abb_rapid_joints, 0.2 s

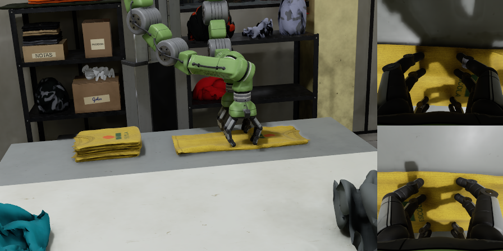R joints -16 15 22 51 146 106 -79, 542 -67 27, 0 0 -100, -48 -88 0, 60, tips 18 -38 147, 18 38 146, -18 38 146, -18 -38 146. L joints -30 0 17 78 140 118 52, 420 -1 27, 0 0 -100, 48 88 0, 60, tips 19 38 147, 18 -38 146, -18 -38 146, -18 38 146. Torso joints 776. Base. Camera 1854 -1241 628, -78 56 -29, 59 80 -5
T_ROB_R: MoveAbsJ [-15.9,15.2,21.9,50.5,146.4,106.0,-79.0], vmax, fine, tool0;
T_ROB_R: g_MoveTo 59.9;
T_ROB_R: Set_thumb [18.4,-37.9,146.6];
T_ROB_R: Set_index [18.4,38.0,146.2];
T_ROB_R: Set_middle [-18.4,37.7,146.3];
T_ROB_R: Set_ring [-18.4,-38.1,146.2];
T_ROB_L: MoveAbsJ [-30.4,0.2,17.3,78.2,140.3,117.9,51.8], vmax, fine, tool0;
T_ROB_L: g_MoveTo 59.7;
T_ROB_L: Set_thumb [18.7,38.0,146.7];
T_ROB_L: Set_index [18.4,-37.7,146.3];
T_ROB_L: Set_middle [-18.4,-37.9,146.3];
T_ROB_L: Set_ring [-18.4,37.7,146.4];
Set_torso [775.9];
Set_base [0.0,0.0,0.0];

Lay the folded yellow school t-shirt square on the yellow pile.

T_ROB_R: MoveAbsJ [-15.9,15.5,21.7,50.2,146.5,105.7,-78.9], vmax, fine, tool0;
T_ROB_R: g_MoveTo 60.4;
T_ROB_R: Set_thumb [18.4,-38.1,146.6];
T_ROB_R: Set_index [18.4,38.3,146.2];
T_ROB_R: Set_middle [-18.4,38.1,146.3];
T_ROB_R: Set_ring [-18.4,-38.5,146.3];
T_ROB_L: MoveAbsJ [-30.2,0.6,17.2,77.8,140.4,117.7,51.8], vmax, fine, tool0;
T_ROB_L: g_MoveTo 59.9;
T_ROB_L: Set_thumb [18.7,37.9,146.7];
T_ROB_L: Set_index [18.4,-38.0,146.3];
T_ROB_L: Set_middle [-18.4,-38.3,146.3];
T_ROB_L: Set_ring [-18.4,38.1,146.4];
Set_base [-0.1,0.0,0.0];
